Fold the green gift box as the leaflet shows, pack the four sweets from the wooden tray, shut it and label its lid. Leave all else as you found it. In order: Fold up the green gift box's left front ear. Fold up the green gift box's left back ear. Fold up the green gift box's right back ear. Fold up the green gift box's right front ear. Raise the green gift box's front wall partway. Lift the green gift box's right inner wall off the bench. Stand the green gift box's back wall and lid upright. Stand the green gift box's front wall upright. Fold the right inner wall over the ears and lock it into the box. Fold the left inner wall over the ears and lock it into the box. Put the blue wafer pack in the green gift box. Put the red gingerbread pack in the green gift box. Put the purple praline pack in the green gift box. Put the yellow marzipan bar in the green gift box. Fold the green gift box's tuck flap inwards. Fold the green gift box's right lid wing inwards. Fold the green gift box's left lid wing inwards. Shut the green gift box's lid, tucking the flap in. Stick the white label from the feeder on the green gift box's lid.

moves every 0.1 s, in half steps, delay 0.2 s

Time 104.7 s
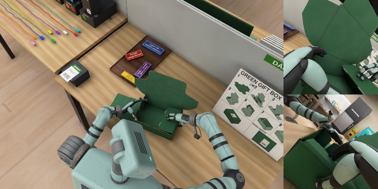C559 R541821400466593516416462539057t513505604i518574605m503575605e597792317 L500818415591512460459507409081t520525595i518397595m506395595e413839353

R494528502489500478500t499508500e497476524
R496530501490500479500t500505500i500495500m500496500
R496530501490500479500i500494500
R497526500490500479500t501505500i500493500m500495500
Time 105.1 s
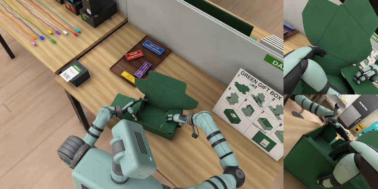C559 R541825400477597510412475541052t512510605i518574605m504575605e597788320 L500818415591512460459507409081t520525595i518397595m506395595e413838353

R500520500493500482500t501508499i500494500m500496500
R502516499495500485500t501510499i500494500m500496500
R502512499496500490500t501511498i500494499m500496499
R502508499498500494500t501511498i500493499m500495499
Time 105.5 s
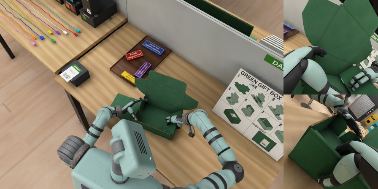C559 R541831400491600504410491542044t513513604i518569605m504570605e596785324 L500818415591512460459507409081t520525595i518397595m506395595e413838353

R503506497497500497500t501512498i500493499m500495499
R503502497t501512498i500493499m500495499
R503502497501500504500t501512498i500493499m500496500
R503502497504500507500t501513498i500492499m500496500
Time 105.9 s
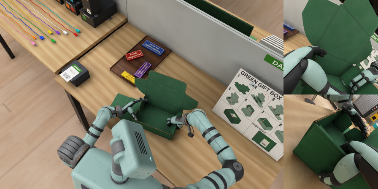C559 R542833399497600501409497542032t513519603i518563605m504565604e596785325 L500818415591512460459507409081t520525595i518397595m506394595e413838353

R503500497506500510500t501513497i500491499m500496500
R505500496506500513500t501513497i499489498m500494499
R503502497506500513500t502515496i499488498m500494499
R504502499506500513500t502515496i499486497m500493498
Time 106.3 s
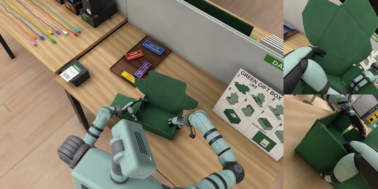C559 R543833399493600504410492542025t513524603i518561605m504562605e596786323 L500818415591512460459507409081t520525595i518397595m506395595e413838353

R504500499505500512500t502516496m500492498
R503498497505500512500t502516495i500484496m500491498
Rt502517494i500484495m500491497
R502498499
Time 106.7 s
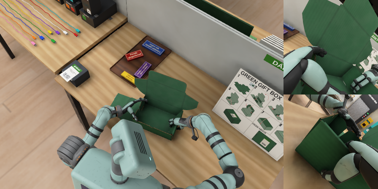C559 R544833398484598508411482541022t513526603i517561605m504561605e597790320 L500818415591512460459507409081t520525595i518397595m506394595e413838353

Rt503520493i500483495m500490497
Rt503521493i500483495
Rt503522491i499482494
Rt503523490m500491496
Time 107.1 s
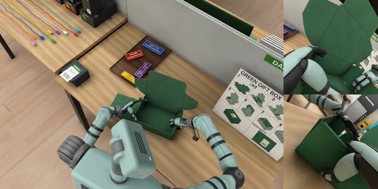C559 R544833398482598509411480541019t513526603i518558605m503559605e597790319 L500818415591512460459507409081t520525595i518397595m506395595e413838353

Rt503524490i499483494
R498504501
R496510501t503525489i500482493m501491496
R496516501t503527488
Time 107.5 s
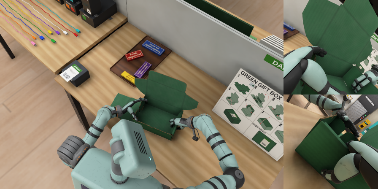C559 R544833398482598509411480541017t513527603i517556605m503557604e597790319 L500818415591512460459507409081t520525595i518397595m506394595e413838353

R496522501t504528487i499482493m501491496
R497524500t504529486i499482493m500492497
hold
R496518501497500497500
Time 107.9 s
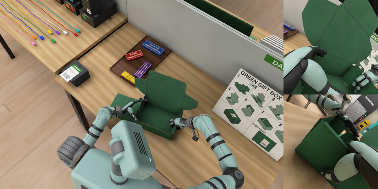C559 R544833398482598509411480541017t513527604i518555605m504556604e596791319 L500818415591512460459507409081t520525595i518397595m506394595e413838353

R496510501494500490500
R496504501494500490500
R497500500496500493500
R497496500503500503500
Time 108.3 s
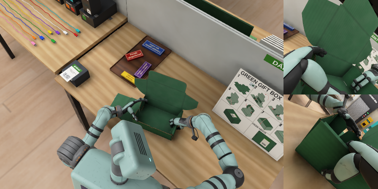C559 R544833398486599506410485542016t513527603i518555604m503556604e597789321 L500818415591512459459507409081t520525595i518397595m506394595e413838354

R499494498507500518500
R499494498507500518500
Ri499488495m500497499
Rt503526488i499489496
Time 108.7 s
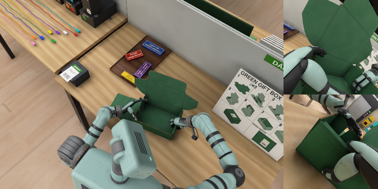C559 R544833398483598507411482542011t513528603i518551603m503552603e597790319 L500818415591512460459507409081t520525595i518397595m506395595e413838353

Rt503524489i499490497m500498500
Ri500491497m500499500
Rt502522491i500492497
Rt502519492i500493497m500499499
R500496500i500494497
R502496499503498503500t502518493i500494498m500500499
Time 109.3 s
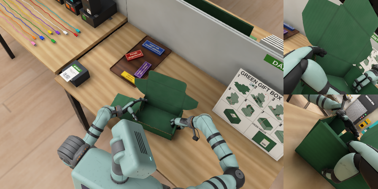C559 R544833398482598508411480542012t513528603i517552604m503553604e597790319 L500818415591512460459507409081t520525595i518397595m506395595e413838353

Rt502521492i500490497m500496499
Rt502519493m500495499
R497496500
hold
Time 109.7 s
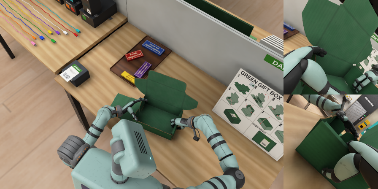C559 R545832398481598509411479541011t513529604i518553605m503553604e597790318 L500818415591512460459507409081t520525595i518397595m506395595e413838353

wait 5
R499496498
hold
hold
R497502500
R497510500t501516494i499492497m501497499
R497514500t501514495i499493498m500498500
R497520500t501513496i499494498
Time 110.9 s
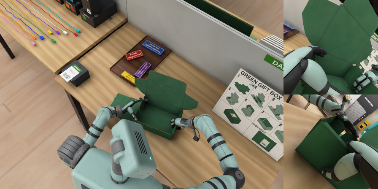C559 R545833398480598509411478541011t513529604i518553605m503553604e597791318 L500818415591512460459507409081t520525595i518397595m506395595e413838353

R497526500t501512496i500495498m500498500
R497530500t501511496
R499532498t501510497
Ri500495499
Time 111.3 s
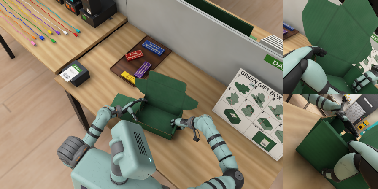C559 R545833398480597510411478541012t513529604i517553604m503554605e597791318 L500818415591512459459507409081t520525595i518397595m506394595e413838353

hold
R497530500499500498500
R497520500t501509497
R499512498
R497510500
R497510500
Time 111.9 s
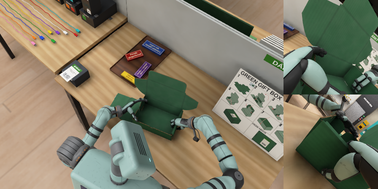C559 R545833398480598509411478541012t513528604i518553605m503554605e597791318 L500818415591512459459507409081t520525595i518397595m506394595e413838353

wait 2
R497506500t500505499i500498500m500499500
R497502500t500501500i500500501m500499500
R497500500t500499500i500501500m500501500
R496498501t500499500i500502500m500502500
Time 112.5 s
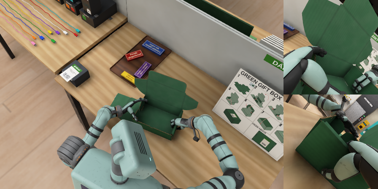C559 R545833398480598509411478541013t513528604i518553605m503554605e597791318 L500818415591512460459507409081t520525595i518397595m506394595e413838353

R496492501498500494500t500498500m500503500
R494482500495500491500i500502500
R496462501494500490500t500499499i500500499e509460516
R500446500495500488500
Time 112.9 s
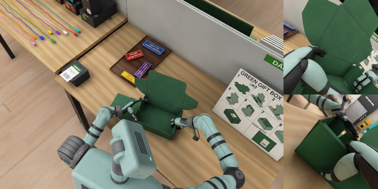C559 R544832398483598508411481541018t513525604i518556605m503557605e597790319 L500818415591512460459507409081t520525595i518397595m506394595e413838353

R502440499495500488500
R502440499494500487500
R505450496491500484500m500499499
R507462496489500478500i500498499
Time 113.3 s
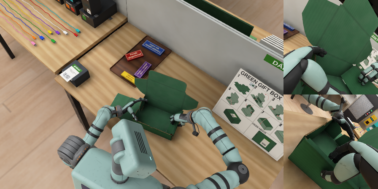C559 R544821398491600504410490542020t513525603i518557605m503558605e599781322 L500818415591512460459507409081t520525595i518397595m506394595e413839353

R507472496488500474500t500501500i500499500
R507478496489500475500
R506488498493500485500t500499501i500501501
R502496499t500497501i500502501m500501501
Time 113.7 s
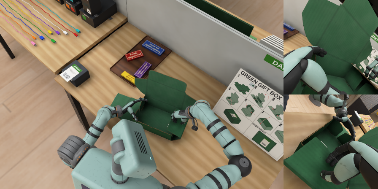C559 R547813397511599495410511542019t513525603i518555604m503557604e598768327 L500818415591512460459507409081t520525595i518397595m506394595e413839353

hold
hold
hold
hold
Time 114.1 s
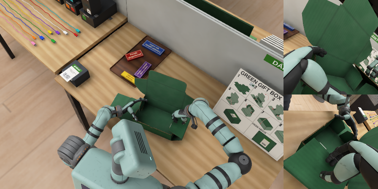C559 R548812396513599494410514542022t513522604i518557605m503557605e598767328 L500818415591512460459507409081t520525595i518397595m506394595e413839353

hold
R497500500
hold
hold
hold
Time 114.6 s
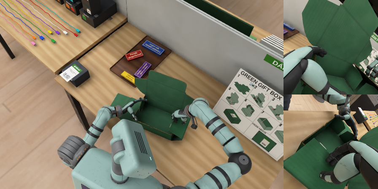C559 R547812396512599494410514542022t513522604i518557605m503557605e598767328 L500818415591512460459507409081t520525595i518397595m506394595e413839353

R507496496506500513500t500495500i500506500m500505500
R516492491514500528500t500489500i500511500m500511500
R522492489516500534500t500484500i500515500m500515500
R522494489516500534500i500512500
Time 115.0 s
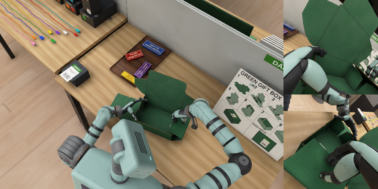C559 R548812396505600497409506542027t513520604i518560605m503560605e600770323 L500818415591512460459507409081t520525595i518397595m506394595e413839353

R521494490516502534500
R522496489516504534500
R524498485516510531500
R526502481516516528500
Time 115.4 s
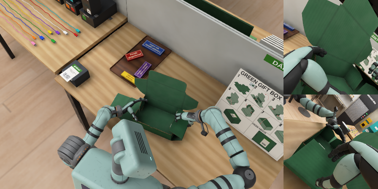C559 R552811394480597510412478542054t513506604i518573605m503573605e604779312 L500818415591512460459507409081t520525595i518397595m506394595e413839353

R529506478515522524500
R529508478514526522500
R527508476514528519500e501524431
R526510478514526519500
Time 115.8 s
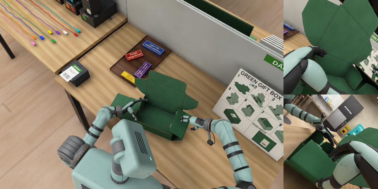C559 R557811391464590523423457547056t513505604i518574605m503573605e605785301 L500818415591512460459507409081t520525595i518397595m506394595e413839353

R509518487517520522500
R493524498520512523500
R472516514517502520500
R456506525514492517500
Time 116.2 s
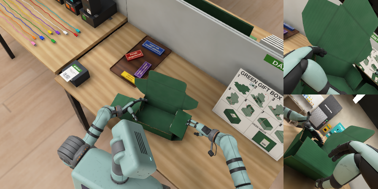C559 R562815387455578543443438554056t513505604i518574605m503573605e602797285 L500818415591512460459507409081t520525595i518397595m506394595e413839353

R448500529510484512500e467552544
R448498529507482508500e471540552
R448498529500480500500
R450502530495480491500
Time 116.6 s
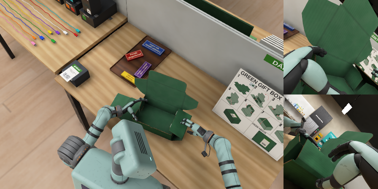C559 R554816392445569547448427545056t513505604i518574605m503573605e596806291 L500818415591512460459507409081t520525595i518397595m506394595e413839353

R460504524489482481500
R470504518485484473500
R482506513482486470500
R487508509481488469500
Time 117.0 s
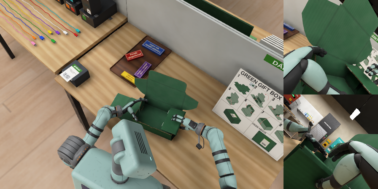C559 R543817398444576534435435539056t513504604i518574605m503573605e596803306 L500818415591512460459507409081t520525595i518397595m506394595e413839353

R488510508482490468500
R491510508485492471500t500502500
R494506505491494481500
hold
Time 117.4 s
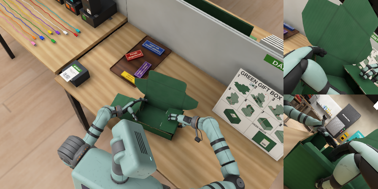C559 R541820399459589520420454539057t513504604i518574605m503573605e597795314 L500818415591512460459507409081t520525595i518397595m506394595e413839353

hold
Rt500502501
R497500500499500498500i500497500m500497500
R493510501495500491500t500501500i500492500m500491500
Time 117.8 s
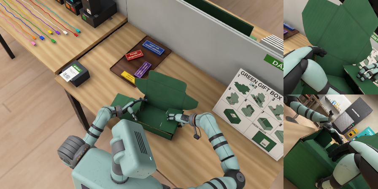C559 R541821399466593516416463539056t513504604i518574605m503573605e598791317 L500818415591512460459507409081t520525595i518397595m506394595e413839353

R490522504491500481500t500499500i500488500m500488500
R491526502490500477500t500498500i500488500m500488500
R496528501489500478500i500488500m500502500
R499528498490500479500t500501500i500493500m500500499e496480522
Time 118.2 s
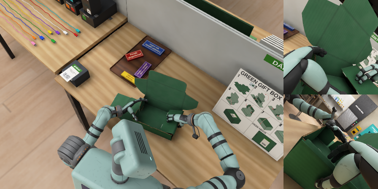C559 R540825400475596511413473540048t513504605i518565605m503564605e597789320 L500818415591512460459507409081t520525595i518397595m506394595e413839353

R502524499490500479500t500508500i500499499m500498499
R502520499493500482500
R502516499494500487500t500509500i500499499m500495500
R503510497496500490500i500496500m500495500
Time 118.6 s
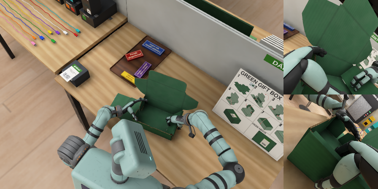C559 R541830399489599505410488542043t513505605i518557605m503563605e596785324 L500818415591512460459507409081t520525595i518397595m506394595e413839353

R503506497498500494500t500505500i500493500m500495500
R503504497t500506499i499492499m500495499
R503502497t500508498i499491498m500494499
R506500498501500502500t500509498i500492498m500494499
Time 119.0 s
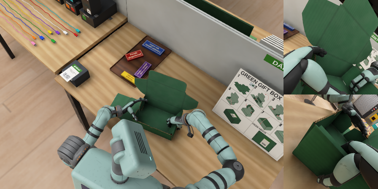C559 R542833399496600502409496542030t513513605i518555605m503557605e596784325 L500818415591512460459507409081t520525595i518397595m506394595e413839353

R506498498502500506500t500508499i500493499m500494500
R506498498505500509500t500508499i500491498m500495500
R507500496505502512500t500509499i499489497m500494499
R507500496506502513500t500511498i499487496m500492498
